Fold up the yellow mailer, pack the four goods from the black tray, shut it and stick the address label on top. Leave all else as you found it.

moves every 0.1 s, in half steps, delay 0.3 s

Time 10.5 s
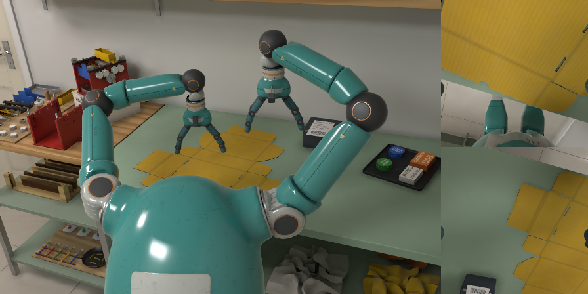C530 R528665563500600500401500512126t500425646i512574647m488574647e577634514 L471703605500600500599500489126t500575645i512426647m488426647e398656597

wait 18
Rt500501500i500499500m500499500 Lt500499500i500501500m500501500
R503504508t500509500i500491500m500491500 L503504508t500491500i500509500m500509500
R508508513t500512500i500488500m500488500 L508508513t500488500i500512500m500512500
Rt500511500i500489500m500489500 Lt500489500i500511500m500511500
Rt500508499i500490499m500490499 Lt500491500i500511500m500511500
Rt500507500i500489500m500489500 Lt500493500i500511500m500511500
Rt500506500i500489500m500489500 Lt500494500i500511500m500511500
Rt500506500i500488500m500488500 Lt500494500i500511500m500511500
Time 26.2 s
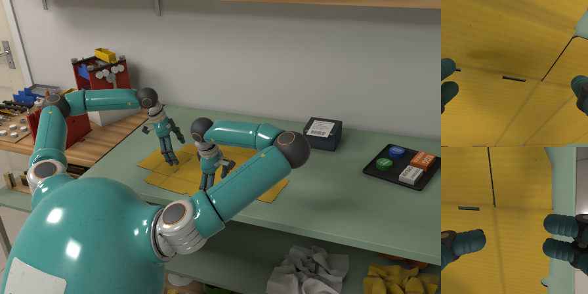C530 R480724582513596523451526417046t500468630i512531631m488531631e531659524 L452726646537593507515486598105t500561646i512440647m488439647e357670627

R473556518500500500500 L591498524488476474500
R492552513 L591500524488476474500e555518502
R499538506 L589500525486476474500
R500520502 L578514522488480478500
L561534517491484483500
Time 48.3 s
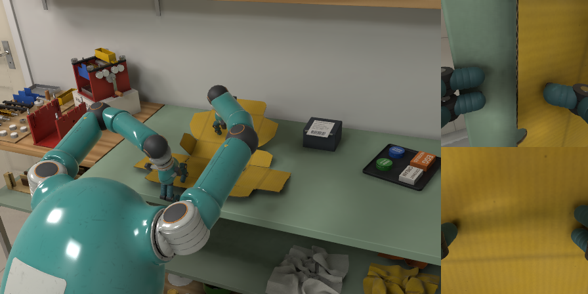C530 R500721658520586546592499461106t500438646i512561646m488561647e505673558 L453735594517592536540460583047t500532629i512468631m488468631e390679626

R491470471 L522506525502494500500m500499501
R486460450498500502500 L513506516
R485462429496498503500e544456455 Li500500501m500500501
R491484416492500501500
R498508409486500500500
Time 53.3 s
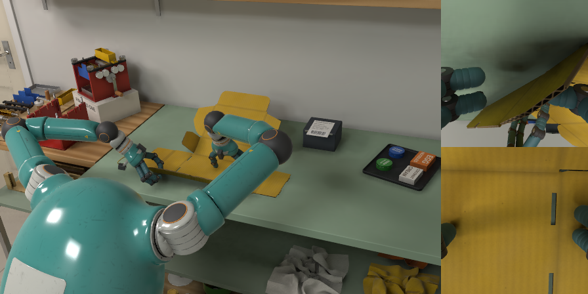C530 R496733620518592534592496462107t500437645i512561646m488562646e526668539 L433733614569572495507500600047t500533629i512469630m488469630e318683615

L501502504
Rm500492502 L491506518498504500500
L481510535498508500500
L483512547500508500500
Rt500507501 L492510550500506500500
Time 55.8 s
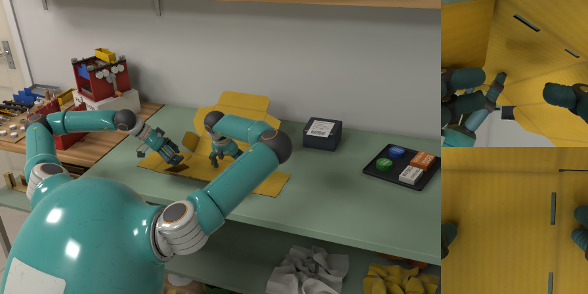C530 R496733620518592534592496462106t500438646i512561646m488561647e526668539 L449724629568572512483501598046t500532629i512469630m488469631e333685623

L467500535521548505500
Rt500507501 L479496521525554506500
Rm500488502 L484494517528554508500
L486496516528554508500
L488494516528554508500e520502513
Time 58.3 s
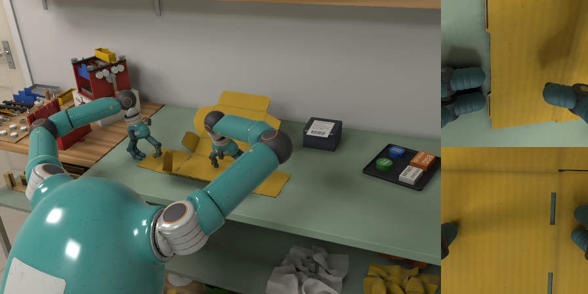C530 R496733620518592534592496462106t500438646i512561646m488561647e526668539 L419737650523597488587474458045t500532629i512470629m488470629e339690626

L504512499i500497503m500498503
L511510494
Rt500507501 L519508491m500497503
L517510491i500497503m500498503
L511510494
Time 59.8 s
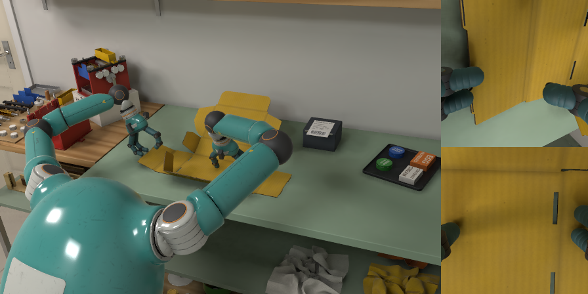C530 R497733620518592534592497462101t500443646i512561646m488561647e526668538 L424726647544587478578451462051t500532629i512469631m488458633e335690625

L474524516509500519500m500513498
Rt500498500 L478552514511500521500m500499501
Rm500489502 L487562510509500519500m500492503
Rt500498500 L497556505506498515500m500491503
Rt500497500 L515534494
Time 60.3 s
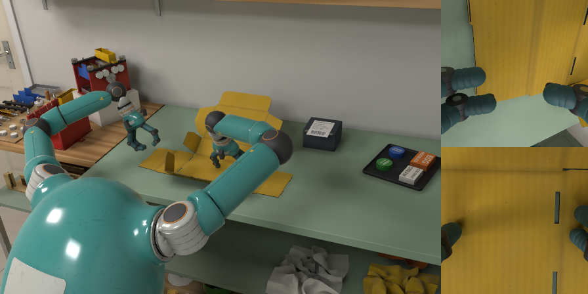C530 R497733620518592534592496462101t500442646i512561646m488559647e526668538 L420728649537591481582459460041t500532629i512469631m488479628e335690624

Rt500496500 L532510487
Rt500495500m500490502 L536488486497500492500i500499500m500498500
L534474487491502483500
Rt500494500m500491502 L532456487488502474500m500507499
Rt500493499 L532442487485500468500i500508498m500512498e485492494
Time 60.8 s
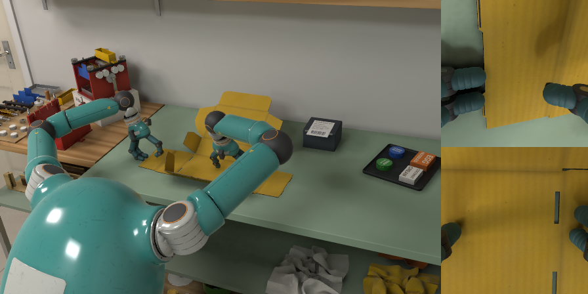C530 R497733620518592534592496462101t500442646i512561646m488559647e526668538 L423735648532593484584464460051t500532629i512466632m488463632e338692626

Rt500492499 L536434484486500472500i500510498m500515498
L544434481488500478500i500505499m500518497
Rt500494500 L557432475492500485500i500501500m500519497
L566434471t500500501m500514499
L572436469m500500501
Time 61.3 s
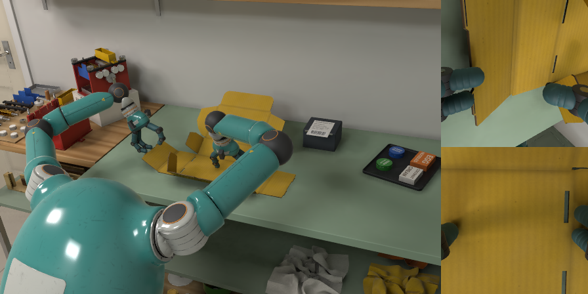C530 R497733620518592534592496462106t500438645i512561646m488562647e526668538 L430719644550583475575444464047t500532629i512470630m488465629e337690625

L579448463m500494502
Rt500497499 L585468460499500496500
L589484458497500494500t500500499i500499500m500495501
L587504460494500489500
Rm500490502 L581518463491500483500
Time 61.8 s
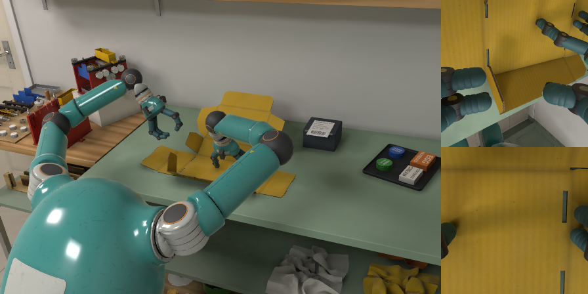C530 R497733620518592534592496462107t500437646i512561646m488560647e526668538 L450704634553580473572440465044t500532630i512470630m488471630e354686629

Rt500498499 L566528469492500485500
Rt500498500 L545524479496500488500
Rm500490502 L510508496500500498500e502500500
L478488514503500504500e484482499
Rt500498500 L452474528505500509500
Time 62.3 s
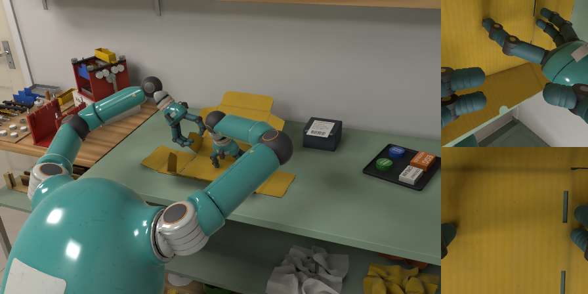C530 R497733620518592534592496462107t500437645i512561646m488561647e526668538 L470708625561573469565431468046t500532629i512469630m488469631e365692631

L437474536506500513500
Rt500498500m500490502 L430476541506500513500
L431480541508498513500
Rt500499500 L455474537513496516500
L483464531519494519500
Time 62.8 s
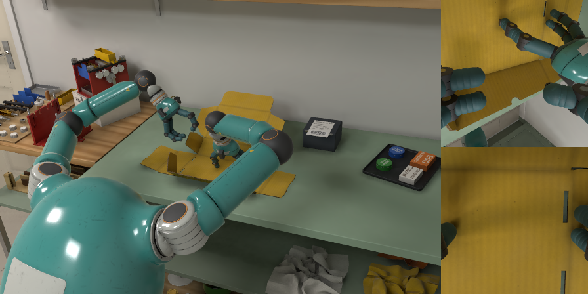C530 R497733620518592534592496462106t500437645i512561646m488561647e526668538 L457702631555579473571438466046t500532629i512469630m488469631e358686630

L502460524521494519500
L507466519519494515500
L508482511512496510500
L503496506
hold
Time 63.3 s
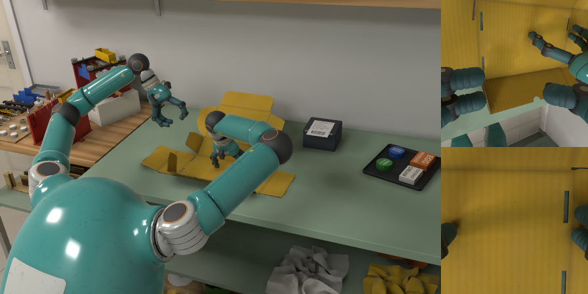C530 R497733620518592534592496462106t500438645i512561646m488561647e526668538 L451693639544589488580455461046t500532629i512469630m488469631e362676629

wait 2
Rm500489501
Rt500499500 L503502504
L503504504
hold
Rm500489502
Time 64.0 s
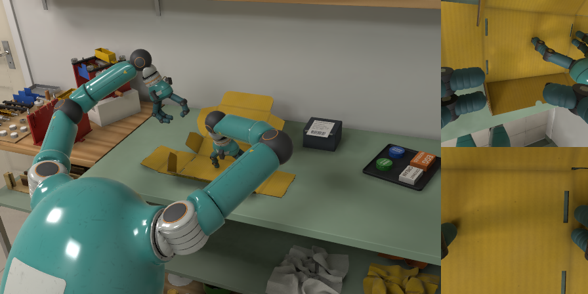C530 R497733620518592534592496462106t500438645i512561646m488561646e526668538 L451693639542590490582458461046t500532629i512469630m488469631e363675629

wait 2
L483518509498502502500
L462536516499502504500
L437558524497502507500
Rt500500501 L419574529495502509500
Rm500488503 L412584530496502511500
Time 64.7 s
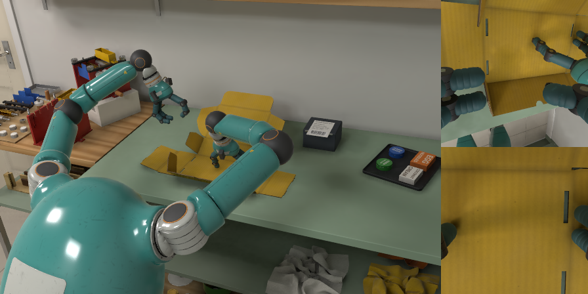C530 R497733620518592534592496462106t500438645i512561646m488561646e526668538 L449695640541591490582459460046t500532629i512469630m488469631e360677629

L414586530496504511500
L431586525497504509500e441520487
L452588518497502507500e453518487
L479584509
L496576503
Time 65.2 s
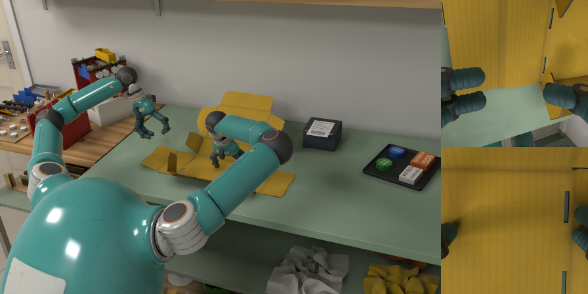C530 R497733620518592534592496462106t500438646i512561646m488562647e526668538 L427716647533593486584464459046t500532629i512469630m488469631e341684626

L504560501
Rm500487502 L504546501
Rt500500499 L504526501
hold
Li500499501
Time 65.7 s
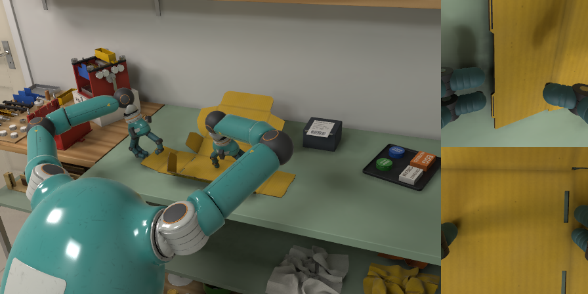C530 R497733620518592534592496462106t500438646i512561646m488561647e526668538 L422735648531594485584465459046t500532629i512469630m488469631e338690626

Li500499502
L504508499m500498502
Rt500500501m500487502 L514506496i500498502
L523504490i500498502
L532502485m500498502
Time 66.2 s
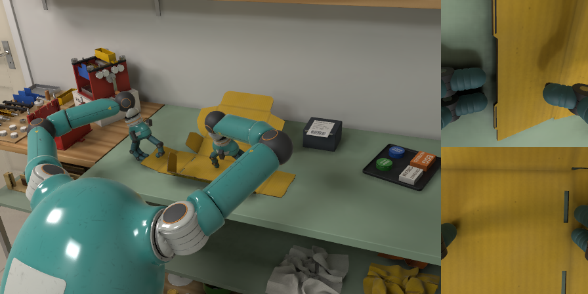C530 R497733620519592534592496462106t500438645i512561646m488561647e526668539 L423736648531594486585466459045t500532629i512470630m488470630e338690626

L532496485497500494500
Rm500487502 L525482490494500487500
Rt500501501 L514468496491500481500
L506476501492500487500i500501499m500501499
hold
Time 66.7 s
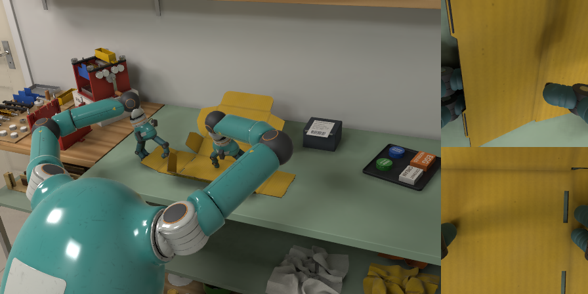C530 R497733620518592534592496462106t500438645i512561646m488561647e526668538 L429734644534592484583462459047t500532629i512468632m488468632e341691627

L502500502
hold
hold
hold
L504480499496498490500
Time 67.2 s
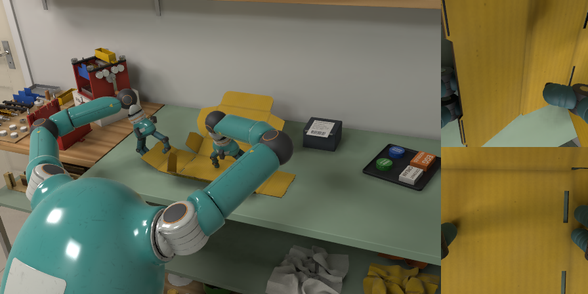C530 R497733620518592534592496462106t500438646i512561646m488561647e526668538 L430731644540590481581456461046t500532629i512469631m488469631e340691626

L509458495491498481500
Rm500486502 L519444491491498479500i500501499
Rt500501500 L530440487491500481500
L546432481494500489500
L557430475
L570438469e561476515
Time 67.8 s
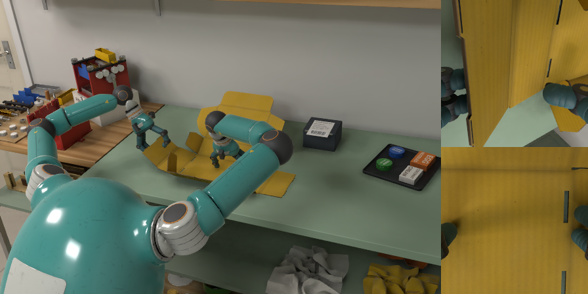C530 R497733620518592534592496462106t500438646i512561646m488561647e526668538 L433721642551583477575444465046t500532629i512469631m488468631e338690626

L579450463i500501500e569478514
L587466460498500498500m500501499e577486512
L591484460497500494500m500502499e572498509
L591504460494500487500e556510506
L585520462491500483500
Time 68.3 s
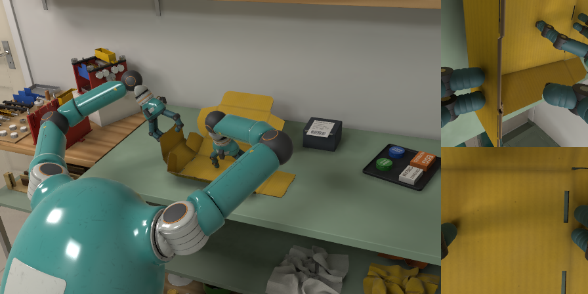C530 R497733620518592534592496462106t500438645i512561646m488561647e526668538 L451704634553581475573441466046t500532629i512469630m488468631e355685629

Rt500502501 L568530471492500485500
L548528480496500490500
L512508498i500500501m500500501
L480488513503500504500m500499501
L451476526504500510500
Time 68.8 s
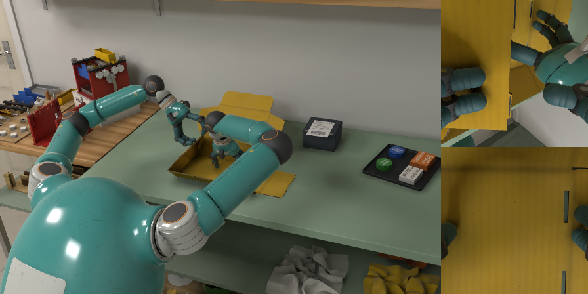C530 R497733620518592534592496462106t500438645i512561646m488561647e526668538 L472707624562573471566432469045t500532629i512469630m488470630e367689630

Rm500485502 L436472532506500513500
L427476540506500513500
L431480541508498513500
L455474535513496516500
L482464529519494519500
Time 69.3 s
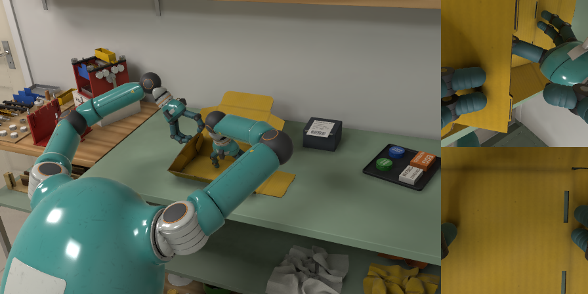C530 R497733620518592534592496462106t500438646i512561646m488561647e526668538 L462702628557578474570437466046t500532629i512469631m488469631e360684630

L501462522521494519500
L507466519519494517500
L506480513512496510500
hold
hold
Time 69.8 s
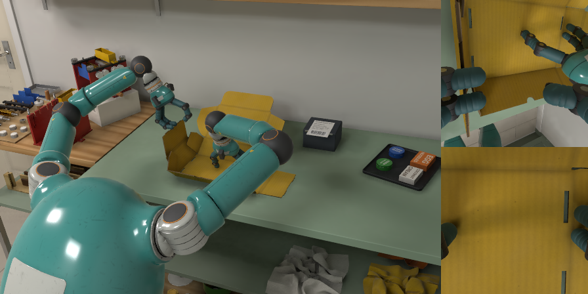C530 R497733620518592534592496462106t500438646i512561646m488561647e526668538 L454694636545588488580454462046t500532629i512469631m488469631e364674628

hold
R498500500t500505500i500495500m500488501 L519506493511498508500t500502502i500496503m500497503
R500474498496502503500t500512500i500487500m500486500 L538510484525496518500t500506509i500488514m500489514
R513444494500510510500m500489500 L555518475536496525500t500516516i500485515m500485515
R528428486501522520500t500508500i500487500m500490495 L559530477540494526500
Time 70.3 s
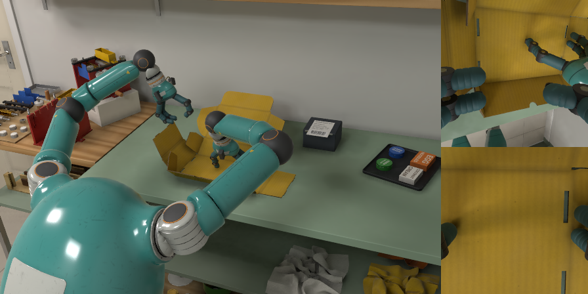C530 R497733620518593533592496462103t500439646i512560646m488557647e526668538 L456693637540591495583461461047t500532629i512469632m488468631e367673628

R543442479501532532500t500505500i500487493m500489490 L561556487539496526500i500494504m500494504
R553466476500540538500t500505500i500488489m500488486 L557582499534498525500
R557480475499544543500t500507497i500487485m500490487 L545594505525498518500
R557482473499544543500t500509493i500496493m500496493 L531592503518500511500
R556482471501544542500t500509490i500496494m500498497 L514586502509500505500
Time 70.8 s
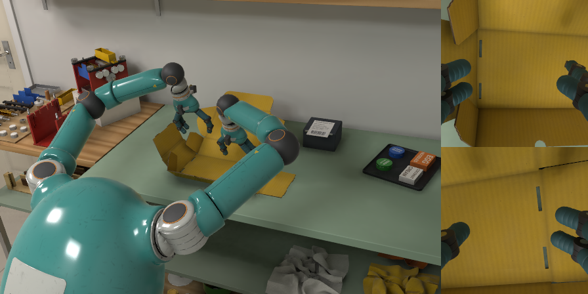C530 R505719616505595530580515442069t500451646i512538641m488537638e532665529 L470705634517595528590496456079t500549646i512453646m488453646e388669624

R555482473501544542500t500511487 L504582501
R552486480499544543500t500512494i500497499m500497499 L500574500
R548492486497542543500t500515499i500490496m500489496e515510467 L500566500e497526507
R544500499492544542500t500497503i500500499m500500499 L500552500
R538508512488544540500t500497496i500502500m500502501 L500536500
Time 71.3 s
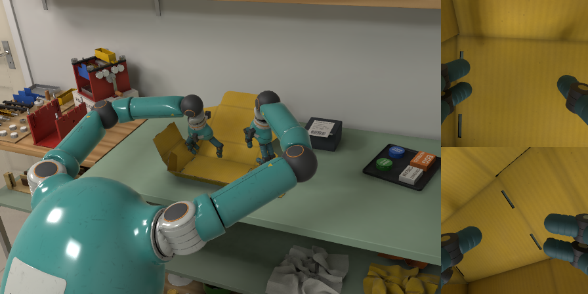C530 R519715609480592534538539416047t500467633i512531631m488531631e539670516 L474728635512593535590505456079t500548645i512453646m488452646e394679624

R531518528486544539500t500494496 L498526500t500501500
R528526536483544537500m500503501 Lm500501501
R527528540482544537500t500500498 Lm500501502
R527526540482544539500
R525526543484544539500 Lt500502501
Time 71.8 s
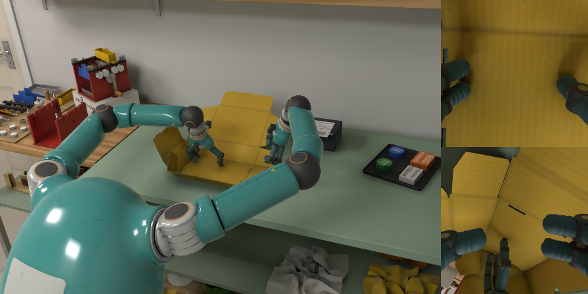C530 R529717613461584537486534407046t500467631i512531631m488530631e540674518 L474733634513592536590505456079t500548645i512453646m488451645e393681625

R525526541483542537500 Lm500502502
R522526535483538533500
R519520529486532528500 Lm500502502
R513512518493520517500
Lt500502501
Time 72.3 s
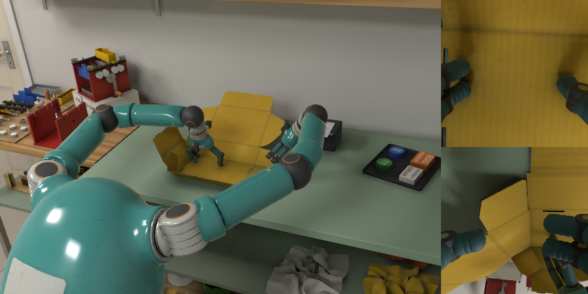C530 R535723623449575542443507418046t500468629i512531631m488531631e536682530 L474733634513592536590505456079t500548645i512453646m488452646e393681625

R501502504 Lt500503501
hold
Lt500503500
hold
R503504504
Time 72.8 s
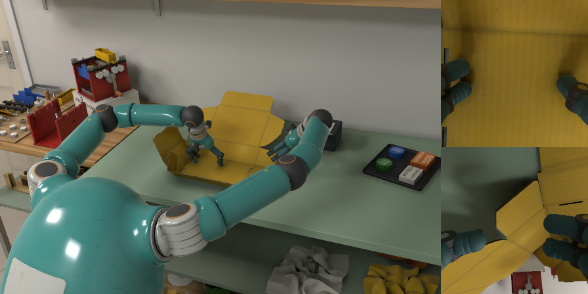C530 R536725625447572544435500424046t500468629i512531631m488531631e535684532 L474733634513592536590505456078t500548646i512453646m488452647e393681625

Lt500503500
R503504504
hold
hold
hold
R502526502500500498500 Lt500504499
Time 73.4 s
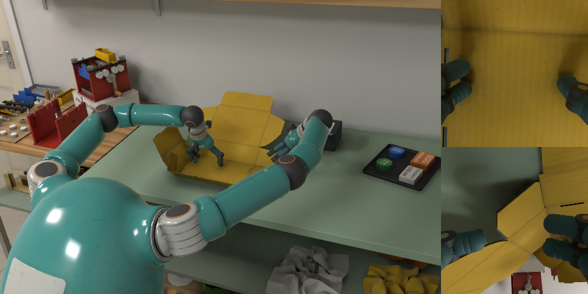C530 R536725625447572544436500424046t500468629i512531631m488531631e534685533 L474733634512592536590505457079t500548646i512453646m488452647e394681625

R498548502
R483552509
R466538515
R455524511
R455512497
R462496476e522478458 Lt500503501
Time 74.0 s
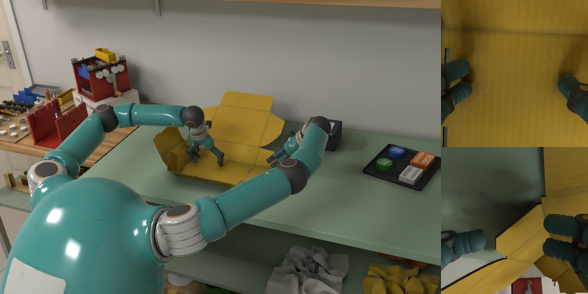C530 R534733626448573544436500423046t500468629i512531631m488531631e535688532 L474733634512592536590506457079t500549645i512453646m488452647e394681625

R470484460
R467470459
R458466464500500500500
R446466480
R437470500 Lt500504500
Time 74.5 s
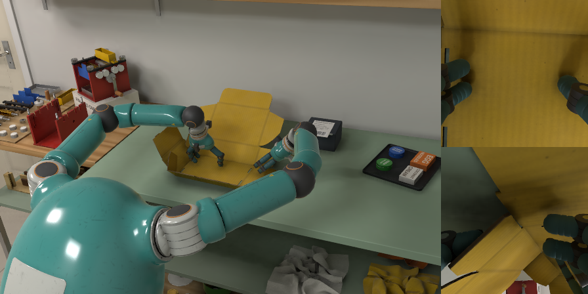C530 R523733621448573545435501424047t500467630i512531631m488531631e541683520 L474733634512592536590505457079t500548645i512453646m488452647e394681625

R433482525
R436494542
R449508550
R469514545
R500512514
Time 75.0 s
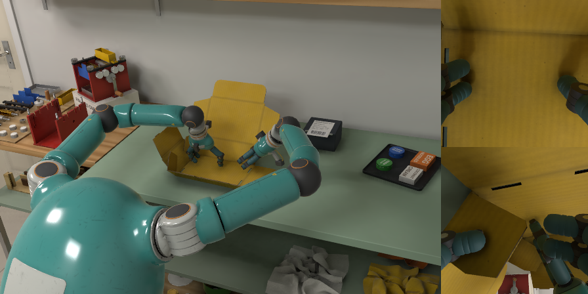C530 R507725620448573545435501424047t500468629i512531631m488531631e540679521 L474733634512592536590505457079t500548645i512453646m488452647e394681625

R531506479
R557502453 L500526500
R565498439e524494435
R556486431e523486426
R535472424e519478424 Lt500504501m500501501
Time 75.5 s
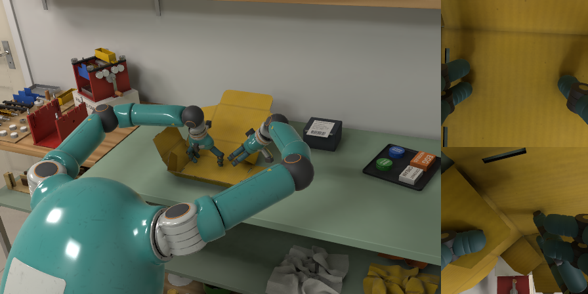C530 R506727623448573545435501424046t500468629i512531631m488531631e540680521 L474733634512592536590505457079t500549645i512453646m488453647e394681625

R510460420
R491456418
R479472416 Lt500505500
R470494412
R468514412
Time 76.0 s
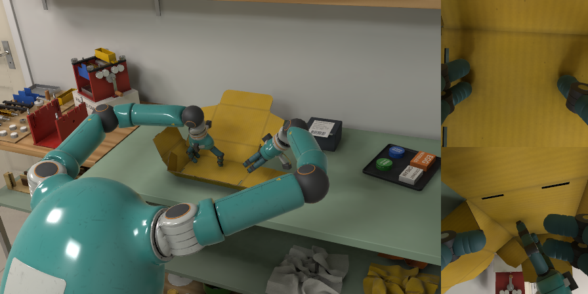C530 R515720602448572545435501424046t500468629i512531631m488531631e545674499 L474733634512592536590505456079t500548646i512453646m488452647e393681625

R472528421498500500500
R484548452498504500500
R500564486500506500500
R512568510500508500500
R518558524498508500500
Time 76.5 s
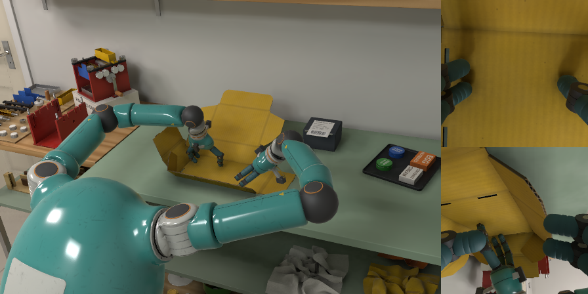C530 R507721580449573546435501424046t500468629i512531631m488531631e544673478 L474733634512592536590505456079t500549646i512453646m488452647e393681625

R522536537498508502500
R527514544500510500500
R529490546500516500500e500494528 Lt500505499
R527474544500524498500
R517466546493528495500
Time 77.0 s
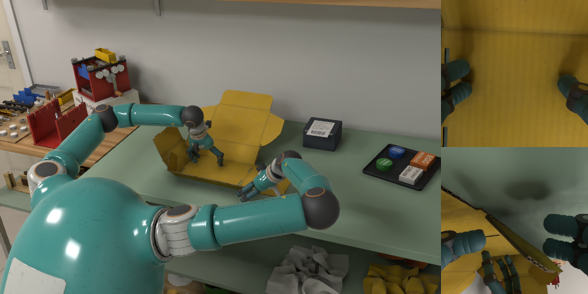C530 R510734584451572549429500429046t500468629i512531631m488531631e545677484 L474733634512592536590505456079t500549646i512453646m488453647e393681625

R505466546487530492500 Lt500504500
R491468544482528489500m500498499
R476472538482524489500
R455480533484518490500m500498500
R436488530491510495500m500499500
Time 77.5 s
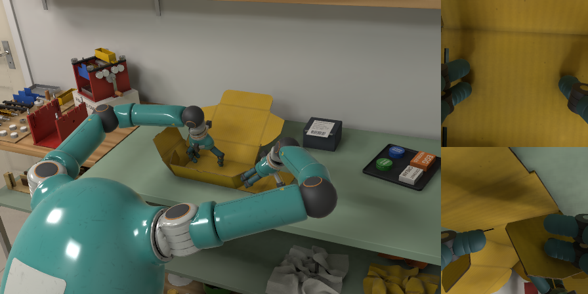C530 R515727596467578554415500447047t500468629i512531631m488532631e544672493 L474733634512592536590506457080t500549645i512453646m488452646e394681625

R435500522496504499500
R449510512 Lt500503500
R494512501505496503500m500501500e501502496
R540512494511490508500e512514460 Lt500503501
R575512488518484511500
